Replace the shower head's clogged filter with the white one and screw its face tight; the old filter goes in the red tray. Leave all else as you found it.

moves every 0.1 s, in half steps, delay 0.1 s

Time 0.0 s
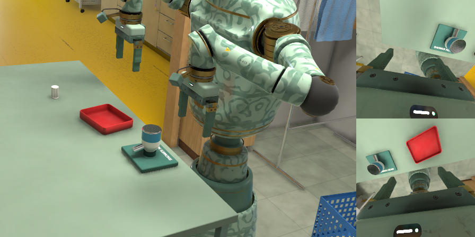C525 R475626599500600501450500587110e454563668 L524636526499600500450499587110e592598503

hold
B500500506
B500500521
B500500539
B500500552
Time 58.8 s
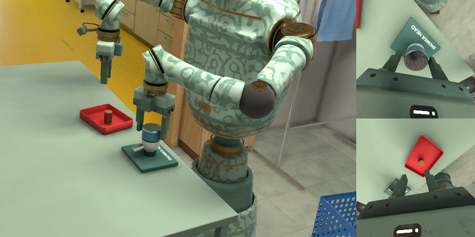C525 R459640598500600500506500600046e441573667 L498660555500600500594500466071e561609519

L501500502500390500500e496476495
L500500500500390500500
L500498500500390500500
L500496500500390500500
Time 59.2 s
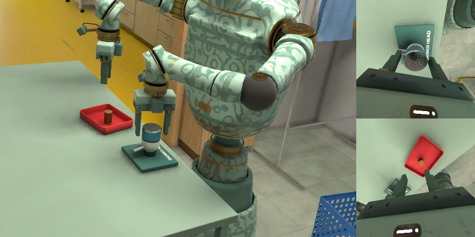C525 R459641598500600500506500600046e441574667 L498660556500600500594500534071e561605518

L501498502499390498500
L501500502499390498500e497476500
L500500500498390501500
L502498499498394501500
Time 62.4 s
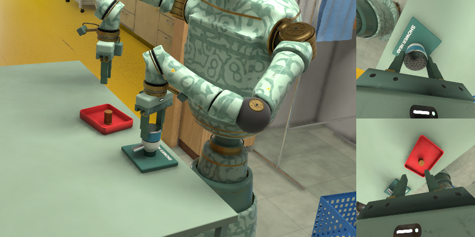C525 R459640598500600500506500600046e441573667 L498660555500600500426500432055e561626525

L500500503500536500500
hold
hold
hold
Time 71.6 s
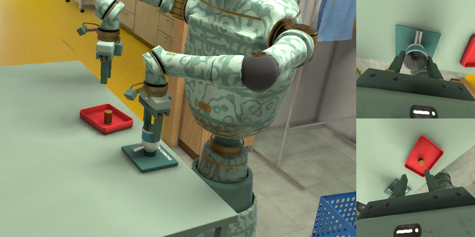C525 R459640598500600500506500600046e441573667 L498661555500600500464500593055e559593517

L501500502502600499500
L501500502502610499500
L501500502502612499500
L501500502502612499500
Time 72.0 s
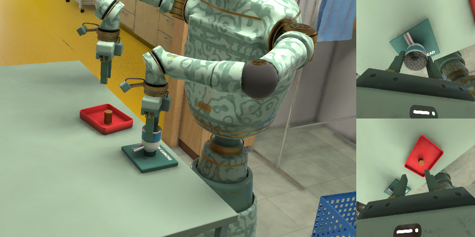C525 R459640598500600500506500600046e441573667 L498661555499600499539501592055e560598517

L501500502502612499500e505536504
L501500502503612498500
L501500502503612498500
L501500502503612498500
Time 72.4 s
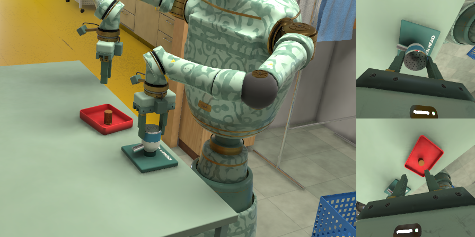C525 R459640598500600500506500600046e441573667 L498661555499600499594501534055e561605518

L501500502502612496500
L501500502502612496500
L501500502500612497500
L501500502500612497500e497532510
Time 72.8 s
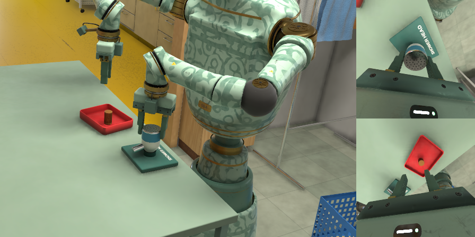C525 R459640598500600500506500600046e441573667 L498661555499600500589501455055e562611519

L501500502500612497500
L501502502500612497500
L501504502500612497500
L501504502499612498500
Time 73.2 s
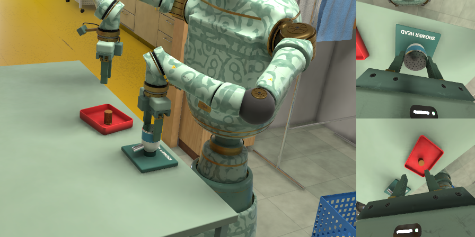C525 R459640598500600500506500600046e441573667 L498661555499600501538501408055e562616520

L501506502499610498500e497532517
L501508502499596498500
L501508502499580498500
L501508502499566498500
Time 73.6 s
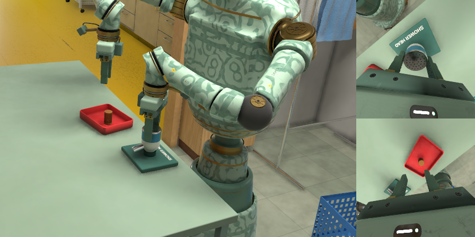C525 R460640598500600500506500600046e441573667 L498661555499600501460500408055e562622523

L501508502499554498500
L501508502499542498500
L500508503500534500500
L501506502500522500500
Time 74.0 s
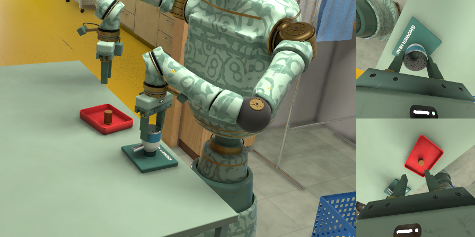C525 R459640598500600500506500600046e441573667 L498661555500600500436500423056e562624524

L501506502
hold
hold
L501502502500506500525
L501498502
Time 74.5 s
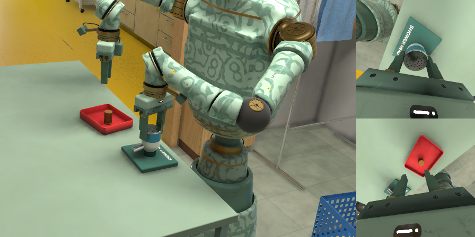C525 R459640598500600500506500600046e441573667 L498661555500600500433500426060e562624524

L501490502
L501478502
L500462500e491474491
L500444497e491460487
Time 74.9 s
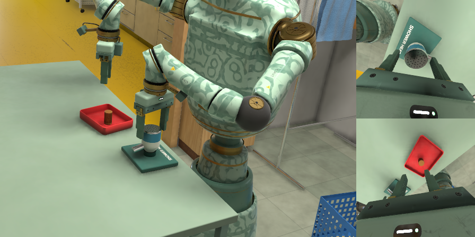C525 R459640598500600500506500600046e441573667 L498657556500600500431500427080e561621523

L507424492e494438478
L517410483e504426472
L530418470e522432469
L537434463
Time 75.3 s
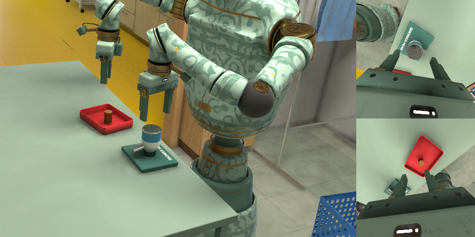C525 R459640598500600500506500600046e441573667 L500642553499600500431499427080e560611519

L534456465
L523472474
L511486487
hold
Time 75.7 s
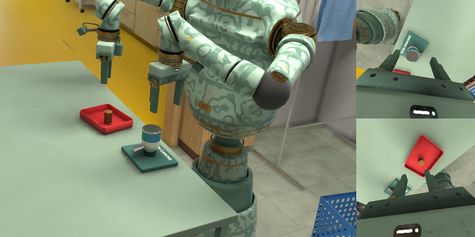C525 R459640598500600500506500600046e441573667 L506634546500600500431500427080e568602514

hold
hold
hold
hold
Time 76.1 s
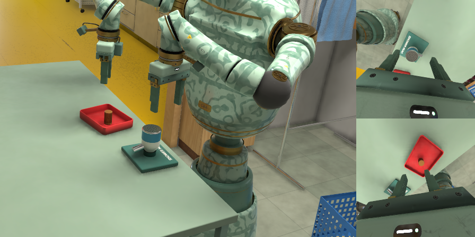C525 R459640598500600500506500600046e441573667 L506634546500600500431500427080e568602514

hold
hold
hold
hold
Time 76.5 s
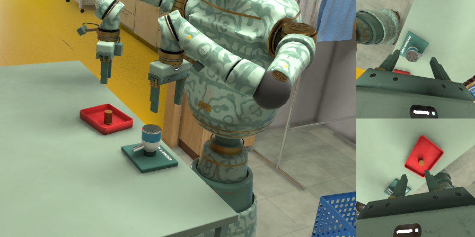C525 R459640598500600500506500600046e441573667 L506634546500600500431500427080e567602514

done
